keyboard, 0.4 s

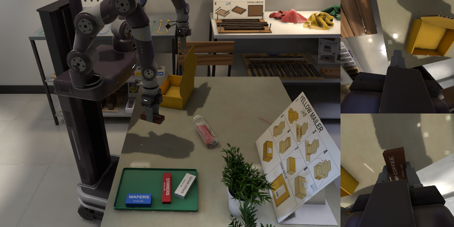R -98 754 1083, 0 100 -1, -45 -1 -89, 43. L 58 687 1668, 0 97 -26, -29 -25 -92, 0. Base. Camera 1628, -2 57 82, 100 3 0

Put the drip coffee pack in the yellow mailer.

R> d17 f1 w104 q3 x10
